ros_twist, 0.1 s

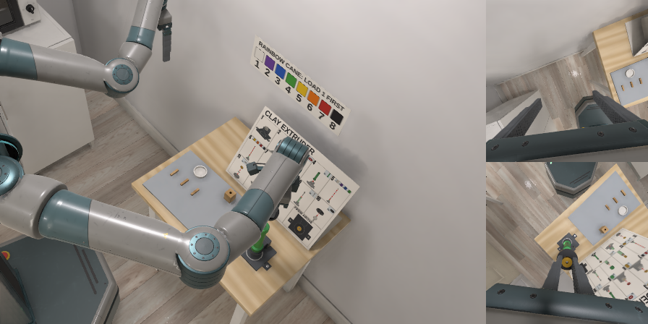R 678 -425 311, 0 0 -100, 60 80 0, 24. L 675 308 310, 0 0 -100, 0 -100 0, 128. Base. Camera 146 -857 1434, 39 44 -81, 85 -51 13

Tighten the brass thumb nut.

right_twist: {linear: {x: -0.005, y: -0.001, z: -0.003}, angular: {x: 0.02, y: 0.00, z: -0.26}}
right_gripper: {position: 0.014}
left_twist: {linear: {x: 0.000, y: 0.000, z: 0.000}, angular: {x: 0.00, y: 0.00, z: 0.00}}
left_gripper: {position: 0.128}
cmd_vel: {linear: {x: 0.000, y: 0.000}, angular: {z: 0.00}}
